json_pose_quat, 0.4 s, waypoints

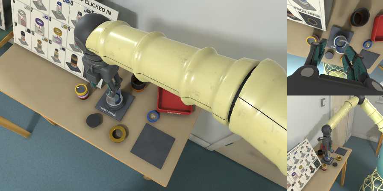R 695 87 873, 0 -1 -100, -21 -98 1, 56. Camera 428 -64 1460, 41 4 -91, 26 -96 8
{"arm": {"position": [0.695, 0.087, 0.873], "rotation": [0.003, 0.994, -0.108, -0.002], "gripper": 0.056}}

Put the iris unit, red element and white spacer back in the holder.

{"arm": {"position": [0.694, 0.174, 0.846]}}
